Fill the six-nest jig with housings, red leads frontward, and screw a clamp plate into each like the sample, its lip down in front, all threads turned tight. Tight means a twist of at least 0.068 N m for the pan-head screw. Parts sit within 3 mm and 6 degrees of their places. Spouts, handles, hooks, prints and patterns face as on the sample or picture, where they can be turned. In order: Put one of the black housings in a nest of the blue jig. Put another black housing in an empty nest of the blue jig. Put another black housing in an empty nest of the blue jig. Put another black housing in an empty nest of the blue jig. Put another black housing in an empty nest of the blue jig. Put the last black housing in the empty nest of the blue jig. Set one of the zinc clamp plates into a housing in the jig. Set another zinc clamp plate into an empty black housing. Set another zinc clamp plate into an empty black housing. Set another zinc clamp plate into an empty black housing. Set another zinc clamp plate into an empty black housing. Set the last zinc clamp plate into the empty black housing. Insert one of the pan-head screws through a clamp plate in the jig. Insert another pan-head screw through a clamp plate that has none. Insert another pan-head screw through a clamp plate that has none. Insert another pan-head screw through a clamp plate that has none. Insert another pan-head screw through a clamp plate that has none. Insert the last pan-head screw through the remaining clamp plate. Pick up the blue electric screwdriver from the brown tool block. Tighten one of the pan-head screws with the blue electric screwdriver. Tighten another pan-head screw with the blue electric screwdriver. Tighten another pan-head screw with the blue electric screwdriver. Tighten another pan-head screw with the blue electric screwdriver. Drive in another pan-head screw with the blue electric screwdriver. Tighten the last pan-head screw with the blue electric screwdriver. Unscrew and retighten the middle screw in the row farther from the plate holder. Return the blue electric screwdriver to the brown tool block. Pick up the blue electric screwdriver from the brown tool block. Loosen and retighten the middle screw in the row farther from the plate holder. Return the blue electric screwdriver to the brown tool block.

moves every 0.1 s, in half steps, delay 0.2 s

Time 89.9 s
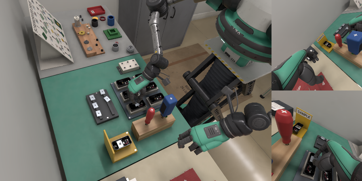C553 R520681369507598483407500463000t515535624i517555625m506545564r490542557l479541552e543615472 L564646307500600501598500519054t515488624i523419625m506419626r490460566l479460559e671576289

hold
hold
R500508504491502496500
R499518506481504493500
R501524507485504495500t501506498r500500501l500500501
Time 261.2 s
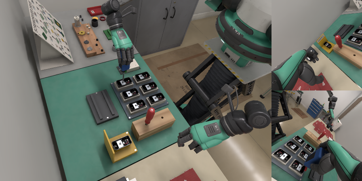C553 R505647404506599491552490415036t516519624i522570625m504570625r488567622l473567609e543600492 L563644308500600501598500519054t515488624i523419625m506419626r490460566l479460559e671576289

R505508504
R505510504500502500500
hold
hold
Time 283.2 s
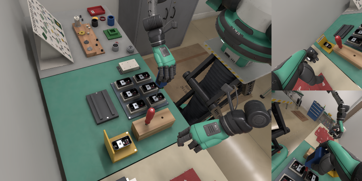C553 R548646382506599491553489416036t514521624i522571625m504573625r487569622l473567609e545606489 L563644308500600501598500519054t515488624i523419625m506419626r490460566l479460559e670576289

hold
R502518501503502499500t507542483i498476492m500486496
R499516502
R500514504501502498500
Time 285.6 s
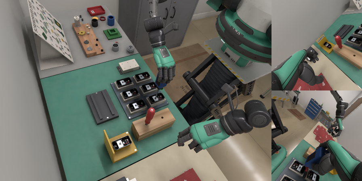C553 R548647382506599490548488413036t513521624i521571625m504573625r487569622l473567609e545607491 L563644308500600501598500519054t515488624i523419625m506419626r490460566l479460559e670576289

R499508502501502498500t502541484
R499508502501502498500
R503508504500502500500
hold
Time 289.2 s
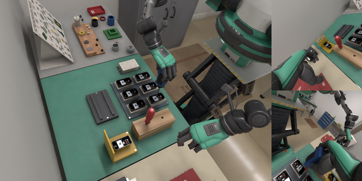C553 R547645383509599492574488434036t516521624i523571625m505572625r487567621l473567609e542608483 L563644308500600501598500519054t515488624i523419625m506419626r490460566l479460559e670576289

hold
R504492502
R502484505
R495484520500502500500
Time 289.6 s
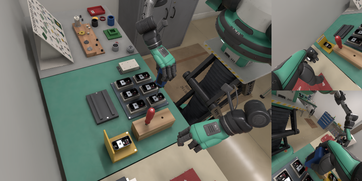C553 R547645383509599492574488434036t515521624i523571625m505573625r487567621l473567609e542608483 L563644308500600501598500519054t515488624i523419625m506419626r490460566l479460559e670576289

R487488536
R478494549503504499500
R476498559502506501500
R478502558t503542483i497477493
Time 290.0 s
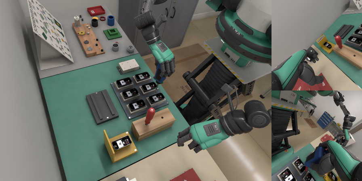C553 R545642388509599492573488433036t515521624i523571625m505573625r487567621l473567609e543606486 L563644308500600501598500519054t515488624i523419625m506419626r490460566l479460559e670576289

R478504549501504498500e505488518
R485508531
R495510515
R501508507
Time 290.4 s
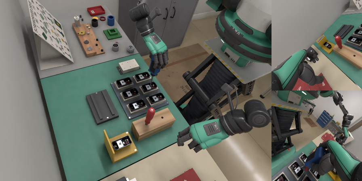C553 R539642399510599493571488430036t514521624i522571625m505573625r487567621l473567609e546603495 L563644308500600501598500519054t515488624i523419625m506419626r490460566l479460559e670576289

R503504504t502542483i499476492
hold
hold
hold
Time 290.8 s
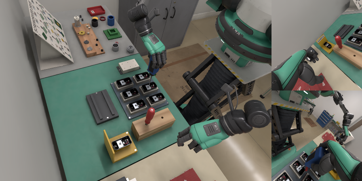C553 R539644400510599493571488430036t514521624i522571625m505573625r487567621l473567609e547602497 L563644308500600501598500519054t515488624i523419625m506419626r490460566l479460559e670576289

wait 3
R502500501
R501502503
R503506504
R503510504
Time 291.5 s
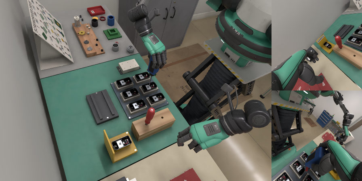C553 R539644400510599493571488430036t513521624i522571625m505573625r487568621l473567609e547602497 L563644308500600501598500519054t515488624i523419625m506419626r490460566l479460559e670576289

R503512504
R503512504
R504510502
R505506503499504502500
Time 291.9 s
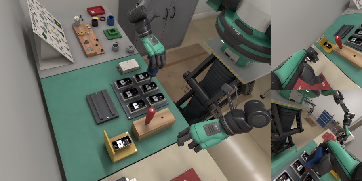C553 R539646400510599493571488430036t513521624i522571625m505573625r487568621l473567609e547603497 L563644308500600501598500519054t515488624i523419625m506419626r490460566l479460559e670576289

R505506503499506502500
R504506502500508500500
R504506502500512500500
R504504502500516500500
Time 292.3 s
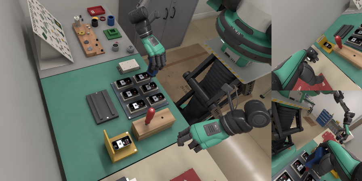C553 R539647400509599492569488429036t512521624i522571625m505573625r486568621l473567609e548603498 L563644308500600501598500519054t515488624i523419625m506419626r490460566l479460559e670576289

R504504502500518500500
R502504501500518500500
R502504501500518500500
R503504499500520500500
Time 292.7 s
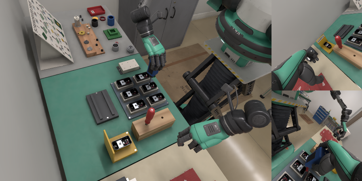C553 R539647400508599492561489422036t511521624i522571625m505573625r486568622l473567609e549602500 L563644308500600501598500519054t515488624i523419625m506419626r490460566l479460559e670576289

R504504500500518500500t509541484i498478493m499484494
R504500502500498500500
Rt515541485i498480494
R500500500
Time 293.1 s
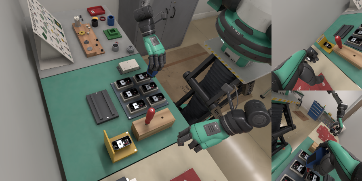C553 R540647400507599491551489415035t504522623i522569625m505574625r487571622l473567609e551601503 L563644308500600501598500519054t515488624i523419625m506419626r490460566l479460559e670576289

Rt517542484m499483495 L504500502
hold
Rt519542484
hold
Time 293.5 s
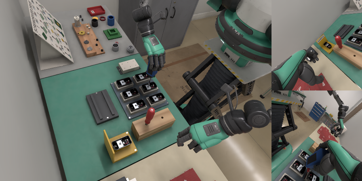C553 R539647400508599492555489417035t504521623i522568625m505574625r487571622l473567609e550601502 L563644308500600501598500519054t515488624i523419625m506419626r490460566l479460559e670576289

hold
Rt519543483m499484495
hold
hold
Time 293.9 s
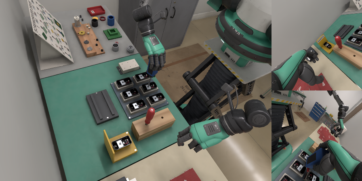C553 R539647400507599492555489417036t506521623i522569625m505574625r487570622l473567609e550601502 L563644308500600501598500519054t515488624i523419625m506419626r490460566l479460559e670576289

hold
hold
Rt518543482
hold
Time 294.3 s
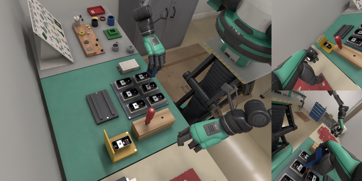C553 R539647400507599492555489417036t508520624i522569625m504573625r487569622l473567609e550601502 L563644308500600501598500519054t515488624i523419625m506419626r490460566l479460559e670576289

Rt511543482i498477492m500486495
R504500502500494500500
R504500502500480500500
R502500501500470500500
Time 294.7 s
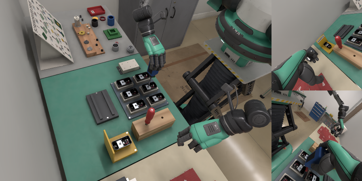C553 R539647400507599492555489417036t515521624i522571626m504573625r487567621l473567609e550601502 L563644308500600501598500519054t515488624i523419625m506419626r490460566l479460559e670576289

R499500502500468500500t507542482r501498500
R501500503500466500500t504541483i500474492
R501500503500466500500t500541483
R501496503500470500500
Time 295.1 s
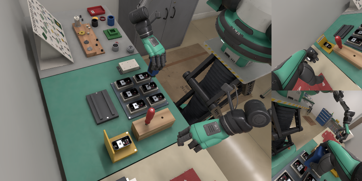C553 R539647400509599494570489430035t521522624i520573626m503572625r487564621l473567609e547604497 L563644308500600501598500519054t515488624i523419625m506419626r490460566l479460559e670576289

R501496503500476500500t498541483
R501492503500482500500
R501486503500488500500t498541483
R503486504500492500500
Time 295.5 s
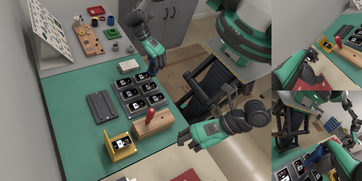C553 R539647400511599496584489447035t520522624i522573626m503572625r487564621l473567609e545605490 L563644308500600501598500519054t515488624i523419625m506419626r490460566l479460559e670576289

hold
Rt500540484m501485495r501497499 L504502502
hold
hold
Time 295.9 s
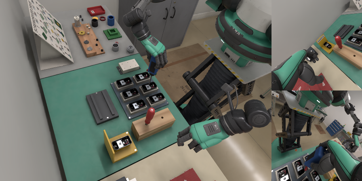C553 R539645401511599496588488453036t517522624i522572626m504573625r487566622l473567609e544605488 L563644308500600501598500519054t515488624i523419625m506419626r490460566l479460559e670576289

hold
Rt501541483i498476492
hold
hold
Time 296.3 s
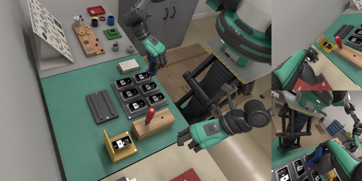C553 R539645400511599496588488453036t515521624i523571626m505573625r487566622l473567609e544605488 L563644308500600501598500519054t515488624i523419625m506419626r490460566l479460559e670576289

R506496501499504502500
R503494499500508500500
R504496502500520500500
R504498502498534499500
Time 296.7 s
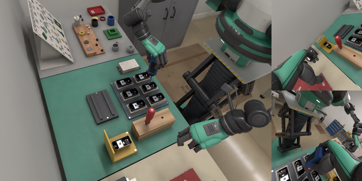C553 R539644400511599496587489452036t512521624i523571626m505573625r487567622l473567609e544605489 L563644308500600501598500519054t515488624i523419625m506419626r490460566l479460559e670576289

R505500503498546499500e513492528
R505500503498550499500
R505500503498540499500
R504498502498526499500
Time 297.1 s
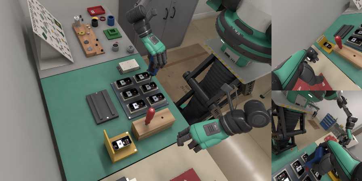C553 R539644400510599493574488434036t512521624i523571625m505573625r487567622l473567609e547603495 L563644308500600501598500519054t515488624i523419625m506419626r490460566l479460559e670576289

R503498499500512500500
hold
hold
hold
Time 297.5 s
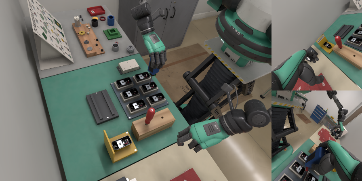C553 R539644400509599491558488420036t512521624i523571625m505573625r487567622l473567609e550601501 L563644308500600501598500519054t515488624i523419625m506419626r490460566l479460559e670576289

hold
hold
R502500501
hold
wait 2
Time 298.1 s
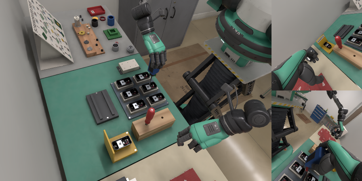C553 R539644400509599491558488420036t512521624i523571625m505573625r487567622l473567609e549601501 L563644308500600501598500519054t515488624i523419625m506419626r490460566l479460559e670576289

R502500505
R501500507
R499502506
R501506503
R504508502
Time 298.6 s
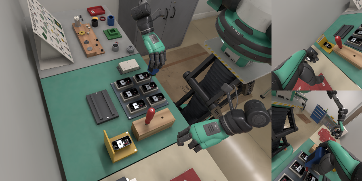C553 R539644400509599491558488420036t512521624i523571625m505573625r487567622l473567609e550601501 L563644308500600501598500519054t515488624i523419625m506419626r490460566l479460559e670576289

R504508502
R504506502
R502504501500498500500
R501502503500496500500
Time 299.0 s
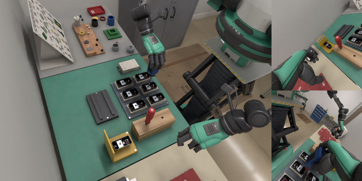C553 R539646400509599491558488420036t512521624i523571625m505573625r487567622l473567609e550602501 L563644308500600501598500519054t515488624i523419625m506419626r490460566l479460559e670576289

R505502504499496502500
R505504503499496502500
R504498502500500500500 L504500502
hold
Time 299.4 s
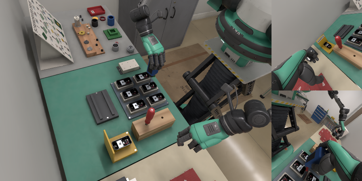C553 R539646400509599491560487421036t512521624i523571625m505573625r487567622l473567609e550602501 L563644308500600501598500519054t515488624i523419625m506419626r490460566l479460559e670576289

R502500501500500500500
R502500501t505541484
hold
hold
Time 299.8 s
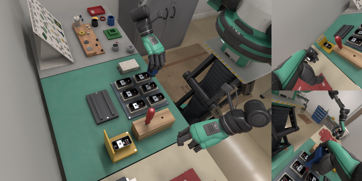C553 R539646400509599491560487421036t512521624i523571625m505573625r487567622l473567609e550602500 L563644308500600501598500519054t515488624i523419625m506419626r490460566l479460559e670576289

hold
R501500503500492500500
R501502503500482500500
R500502500500478500500
R504500502499478502500
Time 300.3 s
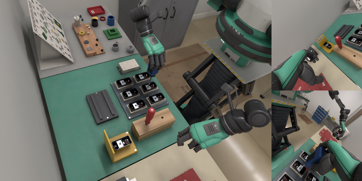C553 R539646400510599492562488423036t512521624i523571625m505573625r487567622l473567609e549603500 L563644308500600501598500519054t515488624i523419625m506419626r490460566l479460559e670576289

R504498502499476502500
R501500503500476500500
R502502501500478500500
R502502501500478500500
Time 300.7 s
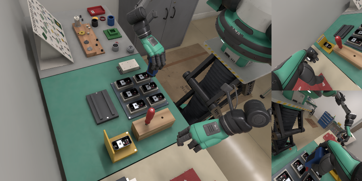C553 R538647400510599493575488435036t512521624i523571625m505573625r487567622l473567609e547604495 L562644308500600501598500519054t515488624i523419625m506419626r490460566l479460559e670576289

R499502502500474500500
R501502503500470500500
R502502501500468500500
R500502500500468500500
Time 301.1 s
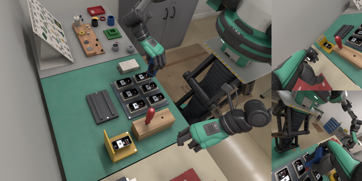C553 R538647400512599495585487449036t512521624i523571625m505573625r487567622l473567609e545606489 L563644308500600501598500519054t515488624i523419625m506419626r490460566l479460559e670576289

R501500498502468501500
R503502499502468501500
R502502501500466500500
R502500501500466500500
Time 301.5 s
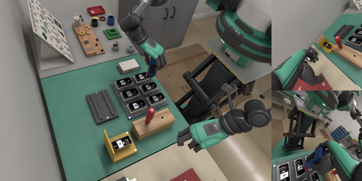C553 R538647400513599499595487471036t512521624i523571625m505573625r487567622l473567609e542607482 L563644308500600501598500519054t515488624i523419625m506419626r490460566l479460559e670576289

R500500500500468500500
R500500500500468500500
R502500501500478500500
hold
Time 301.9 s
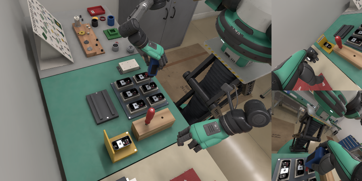C553 R537647400513599502599487495036t512521624i523571625m505573625r487567622l473567609e540607474 L563644308500600501598500519054t515488624i523419625m506419626r490460566l479460559e670576289

R505500504499498502500
hold
hold
hold
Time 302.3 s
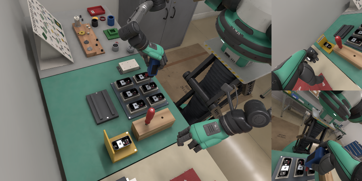C553 R537647400513599503599487505036t512521624i523571625m505573625r487567622l473567609e539607471 L563644308500600501598500519054t515488624i523419625m506419626r490460566l479460559e670576289

R502502501500496500500
R502504501500488500500
R503502499500480500500
R503502499500474500500
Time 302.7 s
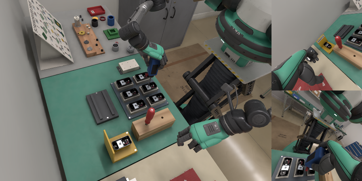C553 R537647400513599503599487507036t512521624i523571625m505573625r487567622l473567609e539607471 L563644308500600501598500519054t515488624i523419625m506419626r490460566l479460559e670576289

R502504501500472500500
R502502501500472500500
R504502502499472502500
R502502501499472502500
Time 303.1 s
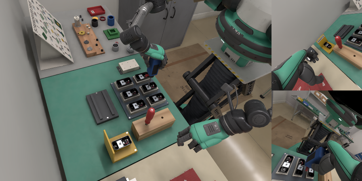C553 R537647400512599505596487526036t512521624i523571625m505573625r487567622l473567609e538607466 L563644308500600501598500519054t515488624i523419625m506419626r490460566l479460559e670576289

R500502500500472500500
R502502496502472501500
R504500497502472501500
R502502501500472500500
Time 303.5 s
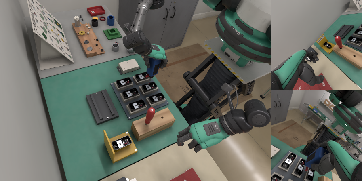C553 R536647400511599508588487545036t512521624i523571625m505573625r487567622l473567609e535599462 L563644308500600501598500519054t515488624i523419625m506419626r490460566l479460559e670576289

R502502501500482500500
R505502503499492502500
R505502503
hold
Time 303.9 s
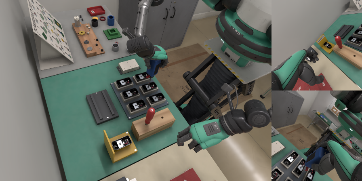C553 R536647399509599510579487559036t512521624i523571625m505573625r487567622l473567609e534592458 L563644308500600501598500519054t515488624i523419625m506419626r490460566l479460559e670576289

Re499492479
R504496502
R503490504
R502488501500506500500e499490484
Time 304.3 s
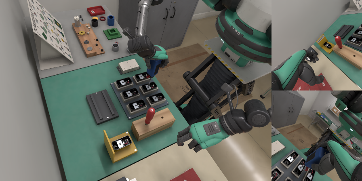C553 R537647399509599510579487560036t512521624i523571625m505573625r487567622l473567609e533591458 L563644308500600501598500519054t515488624i523419625m506419626r490460566l479460559e670576289

R502490501500512500500e498486486
R501496498500524500500e498484490
R498498499498538499500e497476501
R498498499497552501500
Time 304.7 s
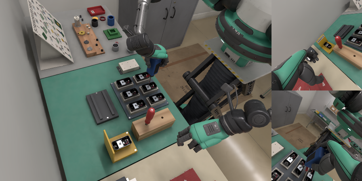C553 R536645399510599509583487554036t512521624i523571625m505573625r487567622l473567609e533589458 L563644308500600501598500519054t515488624i523419625m506419626r490460566l479460559e670576289

R499498497499564502500e500496527
R499500497500568500500
R496498498498568499500
R496498498498562499500
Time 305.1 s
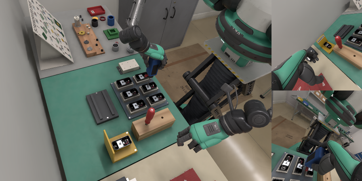C553 R536645398512599505598488517036t512521624i523571625m505573625r487567622l473567609e533585465 L563644308500600501598500519054t515488624i523419625m506419626r490460566l479460559e670576289

R499500497500552500500
R504500500499538502500
R504498500499524502500
R503498499500512500500
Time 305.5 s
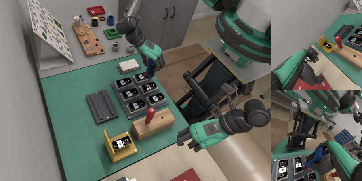C553 R535645397513599499596488475036t512521624i523571625m505573625r487567622l473567609e534586477 L563644308500600501598500519054t515488624i523419625m506419626r490460566l479460559e670576289

R501500503498504499500
R503500504
hold
hold
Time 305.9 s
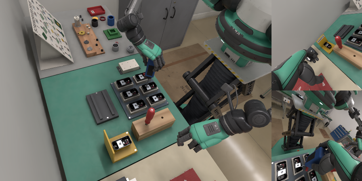C553 R534645397513599498594487467036t512521624i523571625m505573625r487567622l473567609e535587480 L563644308500600501598500519054t515488624i523419625m506419626r490460566l479460559e670576289

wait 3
R504502502
R504506502
R504508502
R504508502
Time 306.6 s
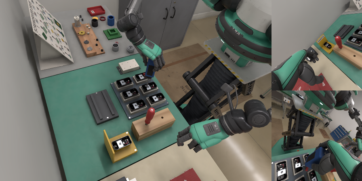C553 R535645397513599498594487467036t512521624i523571625m505573625r487567622l473567609e536587480 L563644308500600501598500519054t515488624i523419625m506419626r490460566l479460559e670576289

R504508502
R504508502
hold
R506500505
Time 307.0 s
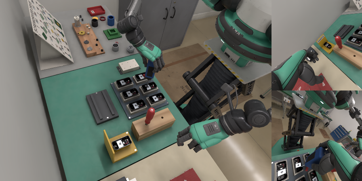C553 R535647397513599498594487467036t512521624i523571625m505573625r487567622l473567609e536588480 L563644308500600501598500519054t515488624i523419625m506419626r490460566l479460559e670576289

R508500506
R509500504
hold
R507498504
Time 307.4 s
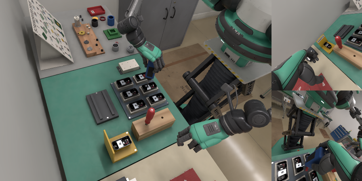C553 R535648397513599498594487467036t512521624i523571625m505573625r487567622l473567609e536588481 L563644308500600501598500519054t515488624i523419625m506419626r490460566l479460559e670576289

hold
hold
hold
hold
